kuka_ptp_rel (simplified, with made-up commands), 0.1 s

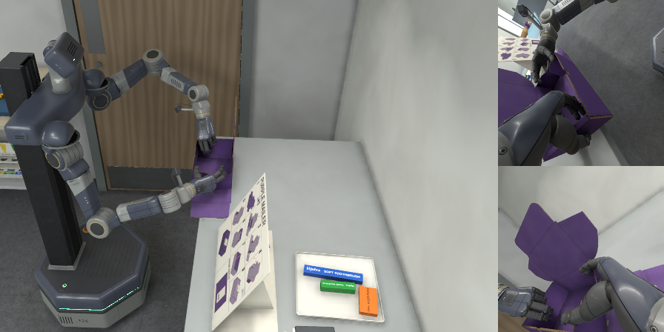R joints 28 29 -20 87 81 -60 21, 584 -100 884, 7 99 -14, 99 -6 9, 86, tips 21 -3 125, 24 97 126, 9 98 125, -9 40 65, -22 39 59. L joints 35 105 -100 78 121 -56 -60, 564 108 846, 28 17 -94, -1 98 17, 32, tips 15 -24 124, 23 -72 125, 7 -70 124, -10 -40 63, -21 -40 57. Torso joints 399. Base. Camera 711 -1566 2001, 2 80 -60, 100 1 4

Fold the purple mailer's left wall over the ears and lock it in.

R: GRIP(85.3)
L: PTP_REL {A1 -0.23, A2 0.13, A3 -0.21, A4 -0.03, A5 -0.35, A6 -0.14, A7 0.23}
L: GRIP(16.1)
L: SET_thumb({thumb_x 0.0, thumb_y -1.4, thumb_z -0.3})
L: SET_index({index_x 0.2, index_y 0.9, index_z -0.2})
L: SET_ring({ring_x 0.0, ring_y -0.5, ring_z -1.1})
